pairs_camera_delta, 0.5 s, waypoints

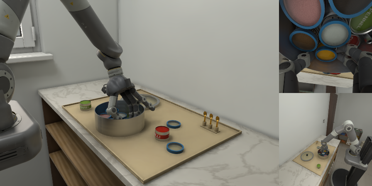R -46 103 890, 26 97 1, 68 -19 71, 60, tips 0 -43 176, 30 40 178, 0 41 179, -30 123 159. Base. Camera 1300, 1 -95 -32

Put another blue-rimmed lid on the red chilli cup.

position x=+13 y=-77 z=-35 rotation rx=+1.1 ry=-0.4 rz=+1.0 grip=+8 thumb thumb_x=+0 thumb_y=-4 thumb_z=+0 index index_x=+0 index_y=+5 index_z=+0 middle middle_x=+0 middle_y=+4 middle_z=+0 ring ring_x=+0 ring_y=+1 ring_z=-1 | base forward=+0 left=+0 turn_left=+0.0
